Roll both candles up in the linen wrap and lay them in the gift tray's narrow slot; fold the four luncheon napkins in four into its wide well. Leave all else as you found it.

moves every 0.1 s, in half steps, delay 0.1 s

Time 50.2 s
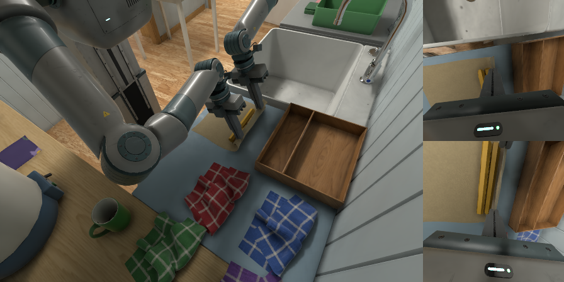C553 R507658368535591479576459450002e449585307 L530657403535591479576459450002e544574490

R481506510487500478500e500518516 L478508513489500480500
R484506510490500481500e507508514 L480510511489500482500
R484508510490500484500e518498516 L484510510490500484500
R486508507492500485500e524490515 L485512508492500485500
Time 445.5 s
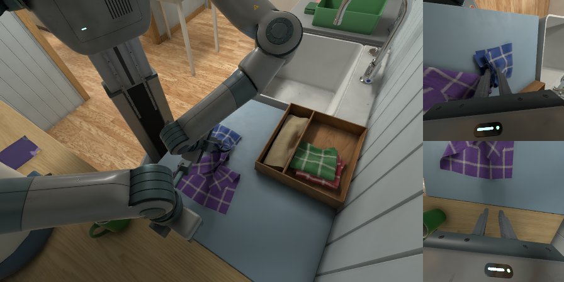C553 R466646284500600501583500445030e385553278 L486662364532582548545443568019e529571373

L484466481
L484462481
L486462483499502502503
L490468487491506508500
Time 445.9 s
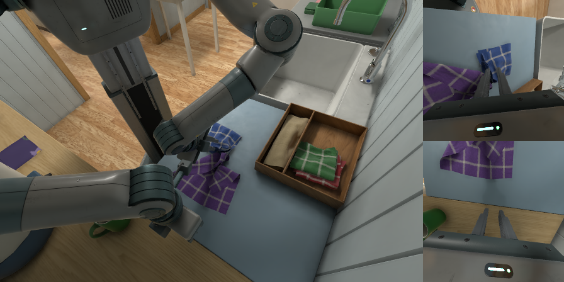C553 R466646284500600501583500445030e385553278 L484657361532582547545443568019e528569371

L495474490480512517500
L498478493473516525500e557466536
L500480494470520529503
L501480493468520528500
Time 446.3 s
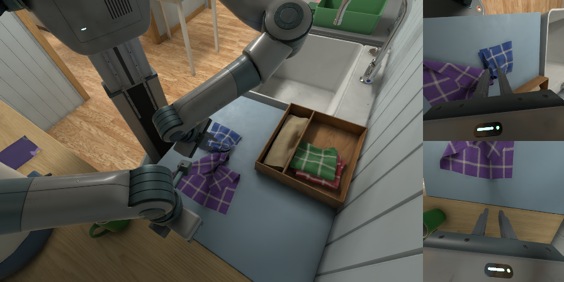C553 R466646284500600501583500445030e385553278 L483653358525591534557458571025e536563375

L501482493468520528500
L504482493469520526500
L505484494471520528504
L507484498470518529500
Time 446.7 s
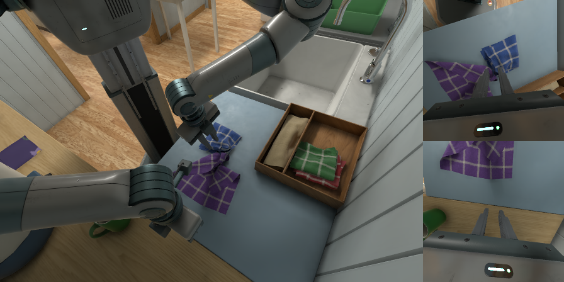C553 R466646284500600501583500445030e385553278 L484650357513598514571481568029e546560386

L507486501471518528500
L506490502479512519500
hold
hold
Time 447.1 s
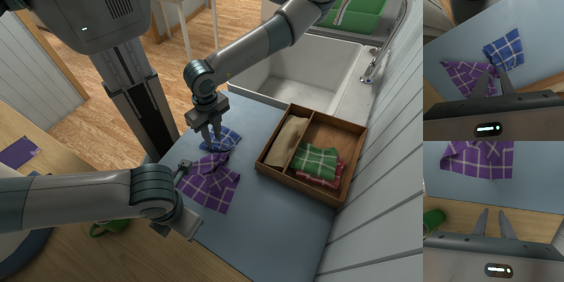C553 R467646285500600500583500445030e385553278 L485648357501600500577500564029e554559398

hold
L497498500500500500500
L499498502
R505498504500492500500 L488498495
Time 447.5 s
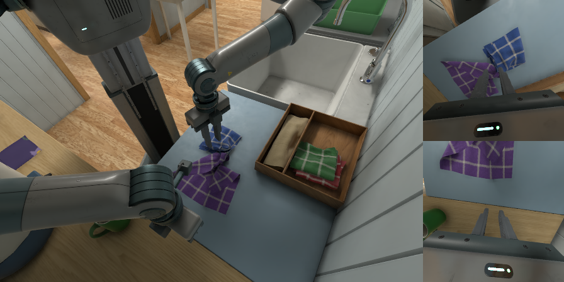C553 R466646284500600501583500445030e385553278 L485648356500600500577500564029e555559399

R516500506498476499500 L469498481500496500500
R526500509498462499500 L448500468500494500500e465512446
R531502511500454500500 L438502462500492500500e457514437
R531504511500452500500 L436504461500490500500
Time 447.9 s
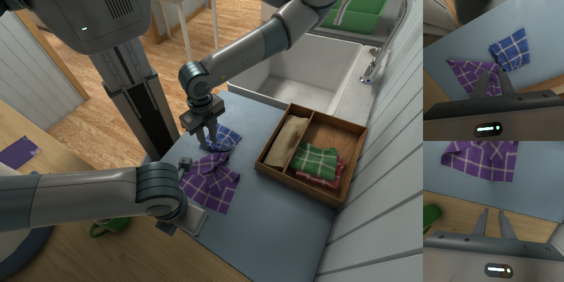C553 R470646286500600500592500460030e389553278 L478648352500600500575500566029e550561392

R529504512500452500500 L439504463500490500500
R531504513498452499500 L442504466500490500500
R529506515498450499500 L445504466500492500500
R528506516500450500500 L447504467500492500500
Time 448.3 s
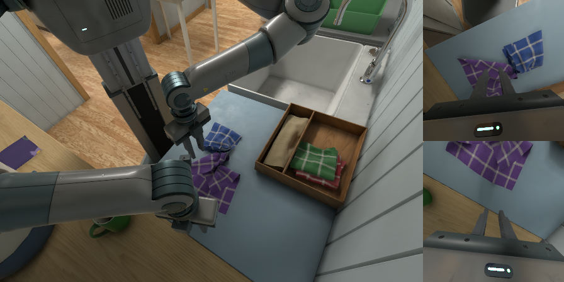C553 R475647287500600500599500488030e394553280 L468649346500600500571499570029e542564382

R527508518500450500500 L449506467499492502500
R526508519500452500500 L452508469497490500497
R523510520498452499500 L455508472497492500500e461512466
R520508523498452499500 L458508475498492499500
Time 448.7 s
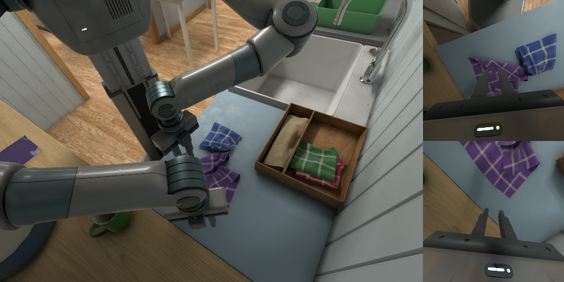C553 R479649290500600501599500514030e398554281 L461651341500600500568500573026e537567378

R517508523500450500500 L461508477500492500500
R516510524500452500500 L463508479500490500500
R516510524500454500500 L467508480500490500500
R515512526500456500500 L472508481500492500500
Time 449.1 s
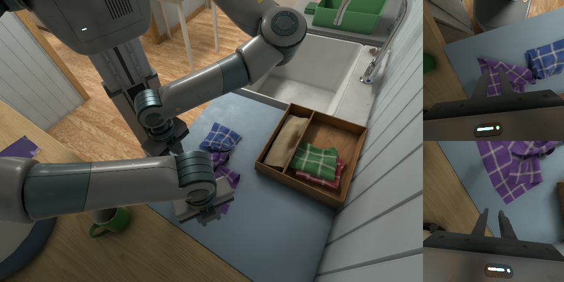C553 R483651294500600501590500544030e403555284 L454652336501600500564499577026e529569371

R515512526500458500500 L473510482499494502500
R513514527500458500500 L473512485499494502500
R512516529498458499500 L475514486
R512516529498458499500 L478514486498496499500
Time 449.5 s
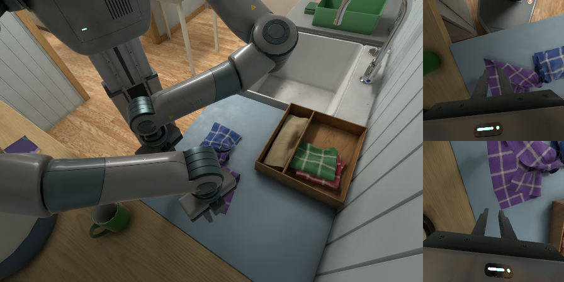C553 R486654298500600501576499565030e407556285 L450655333500600500561500579026e524572369

R512518529498458499500 L479514487498496499500
R512518529500458500500 L481516489500494500500
R512520529500458500500 L482518490
R511520530500458500500 L487518491500496500500
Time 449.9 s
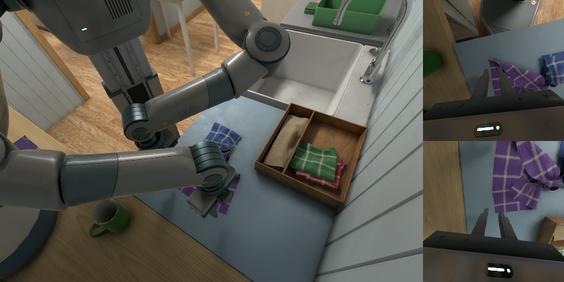C553 R488657302500600500557499582030e410558287 L446658330500600500559500581026e520574368

R511522530500458500500 L488518492500496500500
R509518526500466500500 L491516495498496499500
R504510517
hold
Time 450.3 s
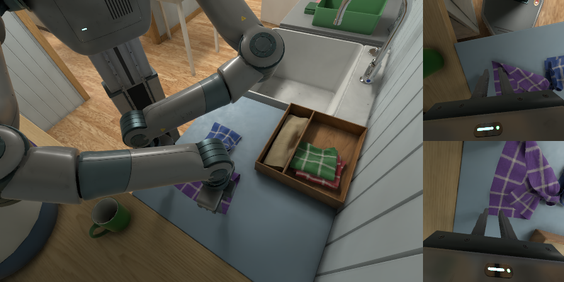C553 R489661306500600501540499592030e413559290 L445661329501600500557500582026e518576367

R499498504498498499500
hold
L499498502
R499498502500500500500 L499500502e501494498
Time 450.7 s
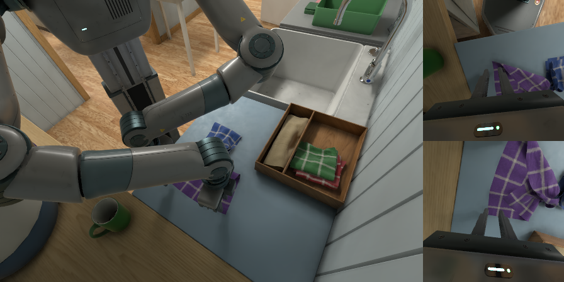C553 R489661307501600500539500592030e413559289 L445661329501600500557500582026e518576367

R500502503 L499512502e499502502
R500504503 L500526503e499508504
R500508506 L500532506
R499510504 L502528507
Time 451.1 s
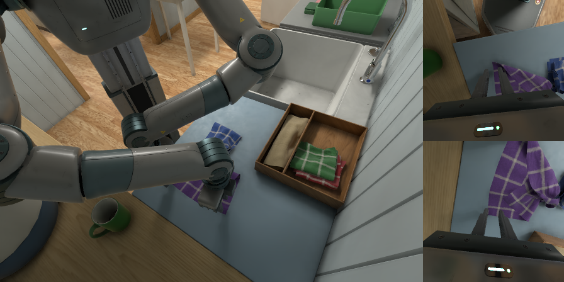C553 R489662307500600500539500592030e413560290 L445664329501600500557500582026e517577367

R499514504 L505518510
R499516504 L510510513
R499518504 L511504518
R500518503 L510502519
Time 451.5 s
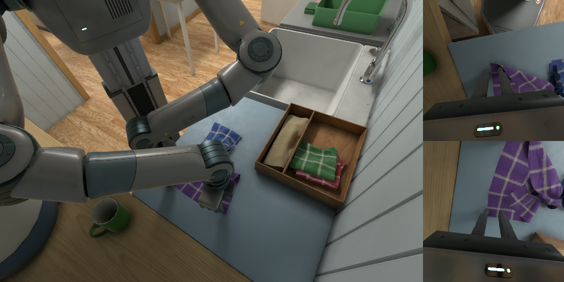C553 R489664307501600500539500592030e413562291 L446667331501600500557500582026e518579369

R499520502 L505504515
R499520502 L503508508
R499514502
hold
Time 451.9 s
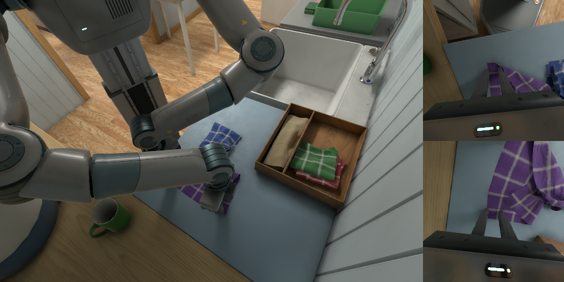C553 R490668307500600500539500592030e414563292 L447668333501600500557500582026e519579370

R499504502500500500494 L500504503500500500495
hold
hold
hold
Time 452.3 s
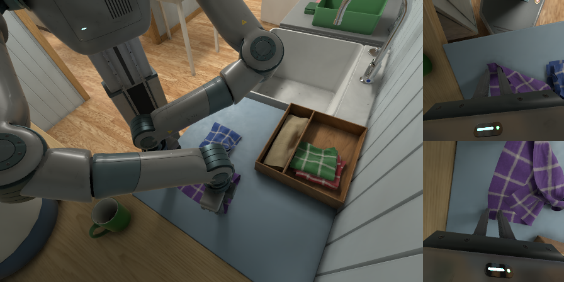C553 R490668307500600500538500592024e414564292 L447668333500600500557500582022e520580370

R499504502500500500496 L502504501500500500496
hold
R499504502500500500495 L502504501500500500496
hold
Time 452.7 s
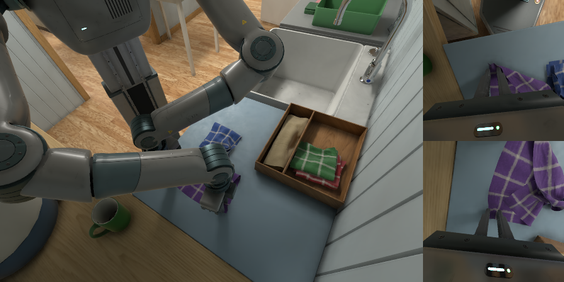C553 R490668307500600500538500592016e414564292 L447668333500600500557500582015e520580370

R497504500500500500495 L500504500500500500495
hold
R497504500500500500497 L499504502500500500497
hold
